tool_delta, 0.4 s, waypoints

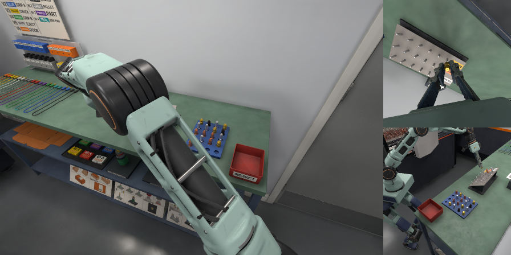R -295 452 613, 14 86 50, -85 36 -38, 16. Base. Camera 562, 0 66 75, 100 0 0

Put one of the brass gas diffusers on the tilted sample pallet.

R501501518500501501484 B500500500
